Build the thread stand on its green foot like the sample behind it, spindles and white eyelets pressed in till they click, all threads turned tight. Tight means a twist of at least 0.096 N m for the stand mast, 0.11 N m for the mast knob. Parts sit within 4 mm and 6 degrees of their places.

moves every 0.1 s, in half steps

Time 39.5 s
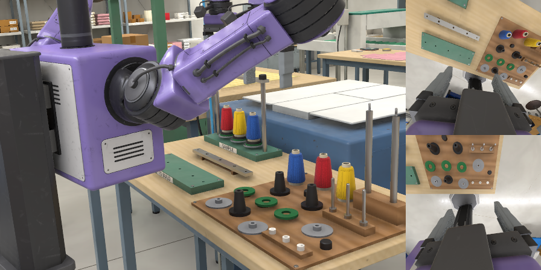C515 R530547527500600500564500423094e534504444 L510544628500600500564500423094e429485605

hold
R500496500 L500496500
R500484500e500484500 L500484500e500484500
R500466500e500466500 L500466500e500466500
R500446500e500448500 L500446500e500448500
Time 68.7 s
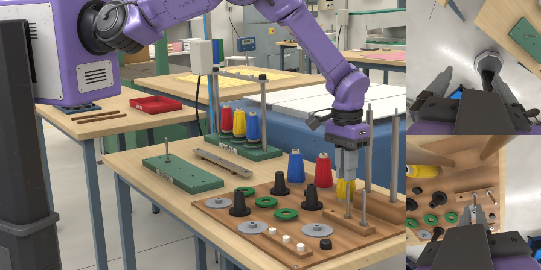C515 R575606539500600500548500412015e519491522 L380546689500600500581500441094e301507667

R502502499
hold
hold
R500500500
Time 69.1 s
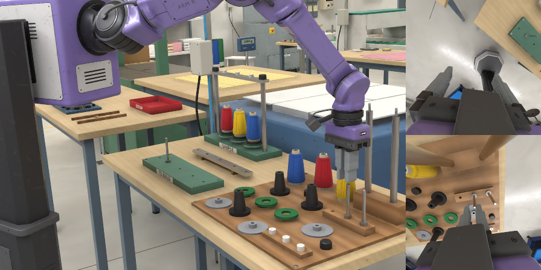C515 R575606539500600500548500413015e519492522 L380546689500600500581500441094e301507667

hold
hold
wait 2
R503516497
R507536497
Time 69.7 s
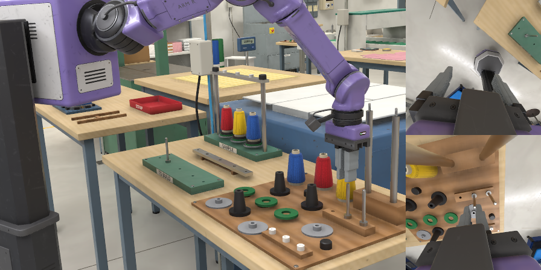C515 R575606539500600500548500413015e519492522 L380546689500600500581500441094e301507667

R506568498
R504594499
R502604499
R500600497
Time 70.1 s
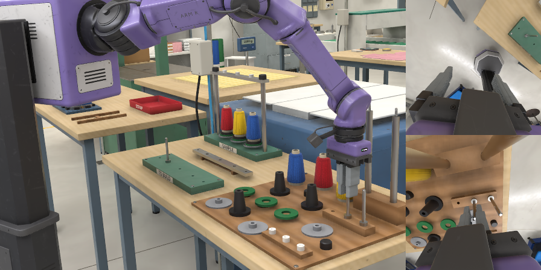C515 R576618539499600500549500413015e522502522 L380546689500600500581500441094e300507667

R502574496
R500550497
R500528497
R500518500
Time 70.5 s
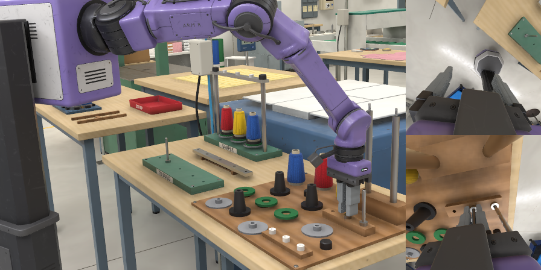C515 R576627539500600500549500413015e523509523 L380546689500600500581500441094e301507667

hold
hold
hold
R500506500501500502485
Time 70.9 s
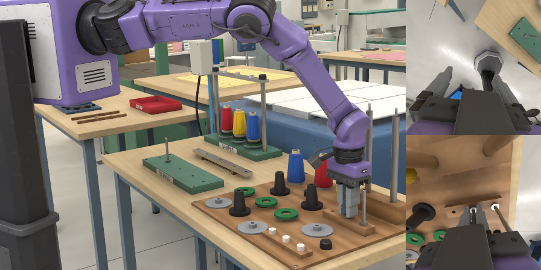C515 R576628538500600500548500413015e523510523 L380546689500600500581500441094e301507667

hold
hold
hold
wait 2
R500484500
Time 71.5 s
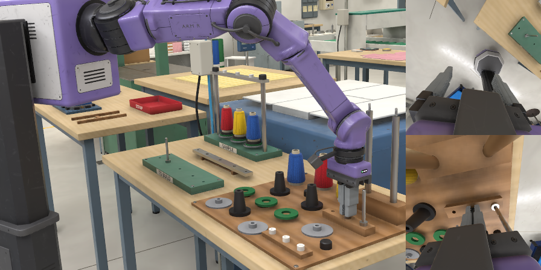C515 R576628539500600500548500413007e523510523 L380546689500600500581500441094e301507667

R497462503e490472478
R482442520e489448480
R462434542e490426498
R436436573e493410523
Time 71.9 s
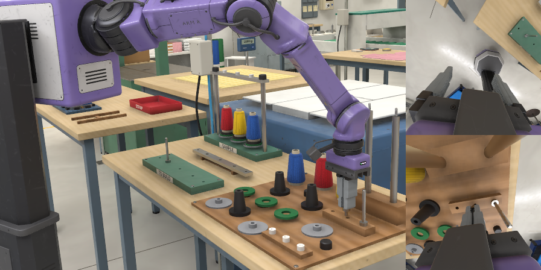C515 R575622540500600500549500413007e522505521 L380546689500600500581500441094e301507667

R415444592e497406547
R402456605e496408565
R395466611e496416581
R390474615e495426592
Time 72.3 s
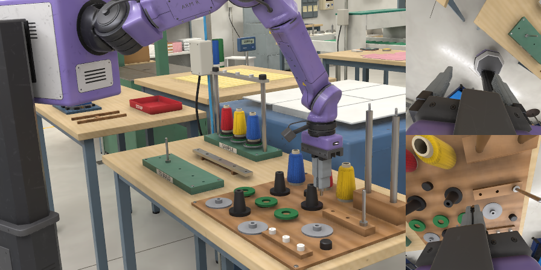C515 R562614555500600500549500413007e521491529 L380546690500600500581500441094e301507667

R389478617e492436602
R387482621e488444613
R388484622e484452619
R388488622e476458625
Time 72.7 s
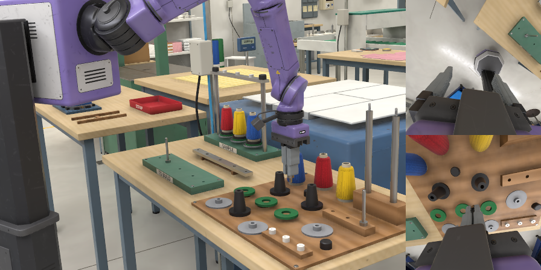C515 R546611572500600500548500412007e520481545 L380546689500600500581500441094e301507667

R388490622e468466629
R388492619e460472631
R388494619e453478629
R390496621e446484627
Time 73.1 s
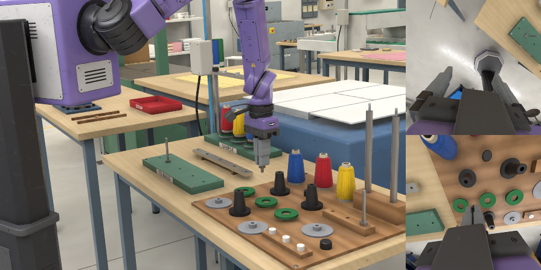C515 R530610590500600500548500412007e514476565 L380546689500600500581500441094e301507667

R388498622500500500500e439492622
R388500622
R388500622
R388502619
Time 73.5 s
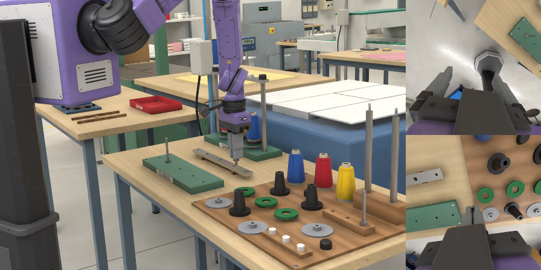C515 R514610608500600500548500412007e504475583 L380546689500600500581500441094e301507667

R390502621
R388506619
R390508621
R390512621
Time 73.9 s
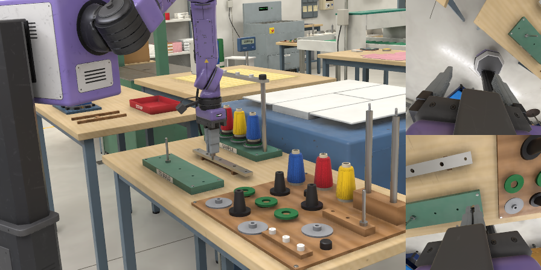C515 R498610626500600500548500412007e493477596 L380546689500600500581500441094e301507667

R391516620e433538567
R391524620
R396530616
R412538598
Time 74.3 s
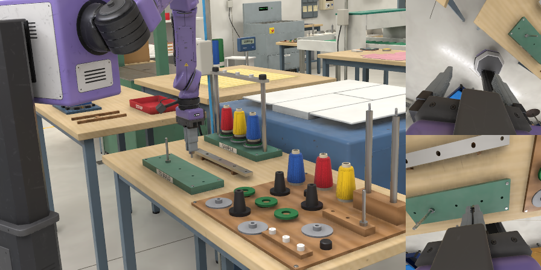C515 R482613644500600500548500412007e483483606 L380546689500600500581500441094e301507667

R433542573
R459534544
hold
hold
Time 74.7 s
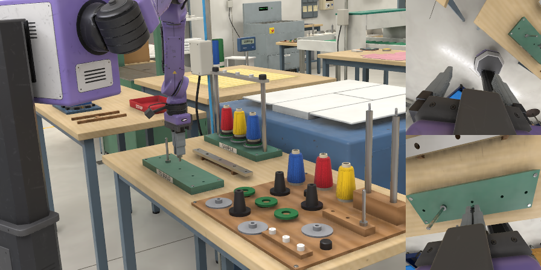C515 R473619653500600500548500413007e477491612 L380546690500600500581500441094e301507667

hold
hold
hold
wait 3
R500520500
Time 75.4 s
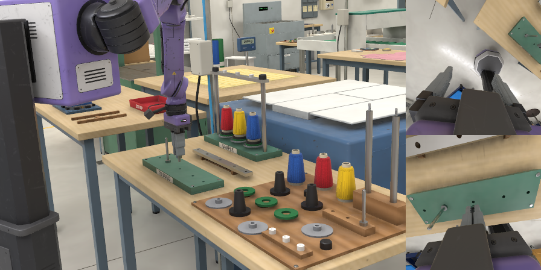C515 R473619653500600500548500412007e477491612 L380546690500600500581500441094e301507667

R500538500
R500542500
R501532502
R501520502
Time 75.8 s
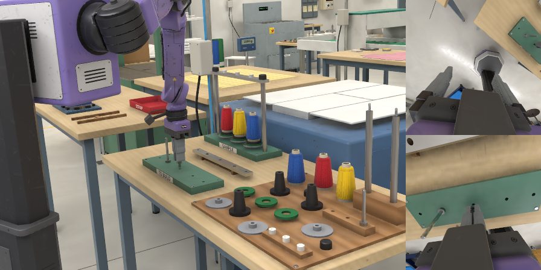C515 R473624653500600500548500412007e476495613 L380546690500600500581500441094e301507667

R500512500
R499512498
R502510499
R500508500
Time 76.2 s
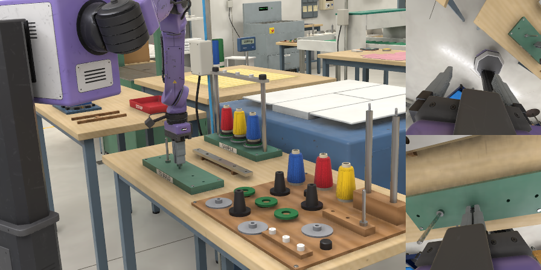C515 R473626653500600500548500413007e476497614 L380546689500600500581500441094e301507667

hold
R500502500
hold
hold
R500510500
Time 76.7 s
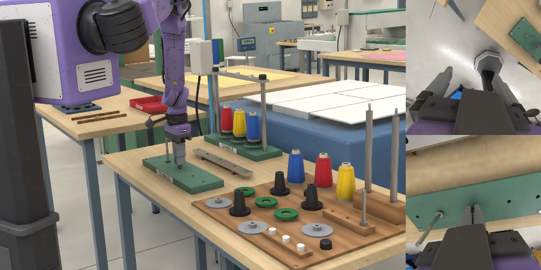C515 R473627653500600500548500413007e476498614 L380546689500600500581500441094e301507667

R500520500
R500528500
R500530500
R500530500
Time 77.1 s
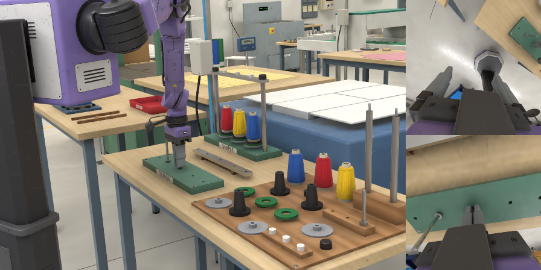C515 R473628653500600500548500413007e476499614 L380546689500600500581500441094e301507667

R500534500
hold
hold
R500524500
R500514500
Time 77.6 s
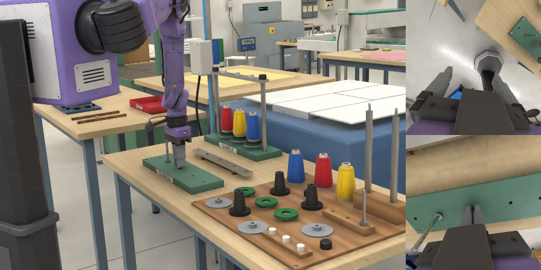C515 R473628653500600501548500412008e476500614 L379546689500600500581500441094e301507667

R500506500
R500498500
hold
hold
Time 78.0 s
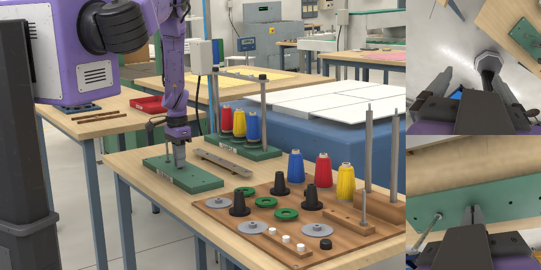C515 R473628653500600500548500412008e476499614 L380546689500600500581500441094e301507667

hold
hold
hold
R500498500498500501510
R500498500498500501508
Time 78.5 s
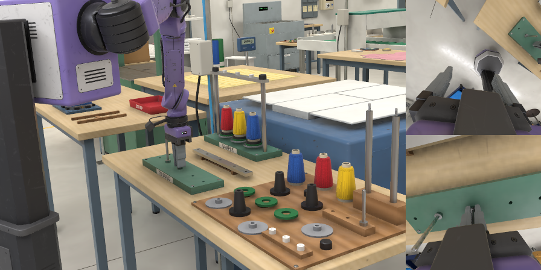C515 R473628653500600500548500412017e476499614 L380546689500600500581500441094e301507667

hold
hold
R500484500
R500454500
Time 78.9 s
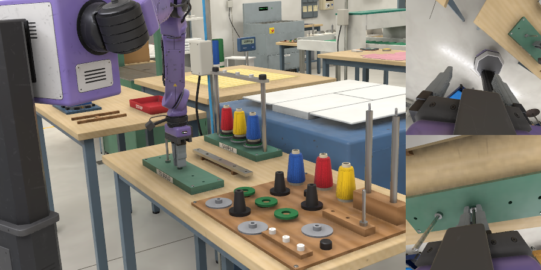C515 R473628653500600500548500413015e476499614 L380546689500600500581500441094e301507667

R500418500
R502388499e509408467
R505382493e513402459
R513394484e517412455
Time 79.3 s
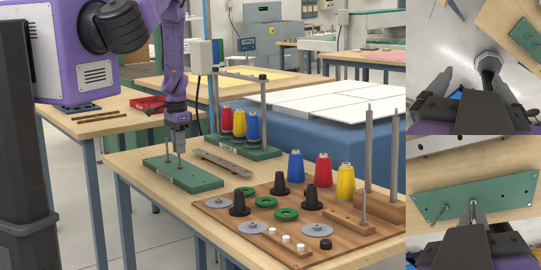C515 R473615653500600500548500412015e477487610 L380546690500600500581500441094e301507667

R532414461e525422451
R557434433e540428442
R581448406e553432431
R596460386e562440424
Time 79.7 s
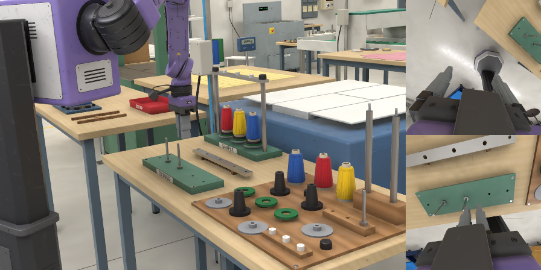C515 R480603646500600500548500412015e482476603 L380546690500600500581500441094e301507667

R602468378e565448419
R604476374e567456414
R604480374e566464410
R605484373e565472406
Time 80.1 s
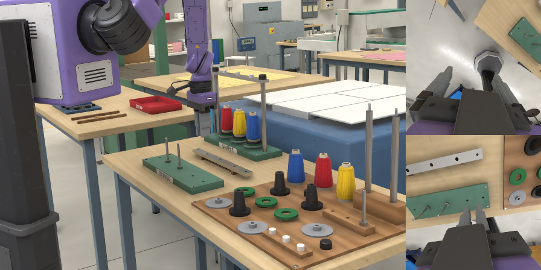C515 R495598628500600500548500412015e491469590 L380546689500600500581500441094e301507667

R605486373e564478401
R607490372e562484395
R607492372e559490392
R607494372e556496388
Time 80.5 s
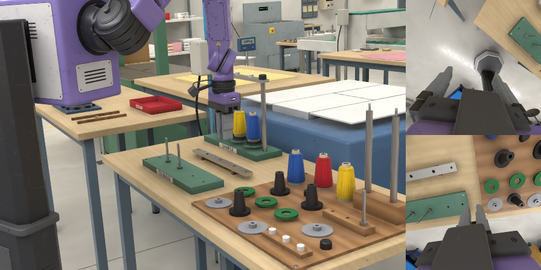C515 R511596610500600500548501412015e501466575 L380546689500600500581500441094e300507667

R607494372e551500382
R608496373
R608498373
R610500372
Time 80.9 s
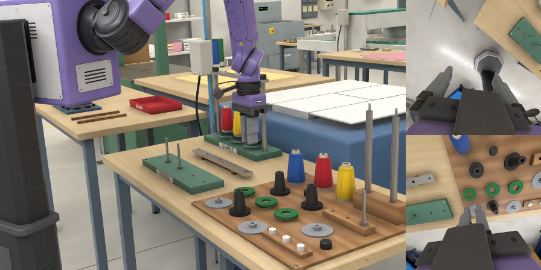C515 R527596591499600500548501412015e509466557 L380546689500600500581500441094e300507667

R610500372
R609502370e521530380
R609504370499500498500
R609506370
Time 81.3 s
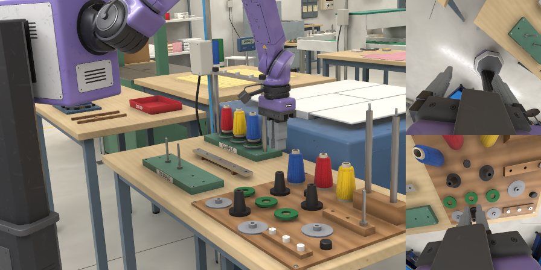C515 R543596573499600500548501412015e513470539 L380546689500600500581500441094e300507667

R610508369e510536430
R610510369e510534456
R611512371e514538470
R611514374e518544475
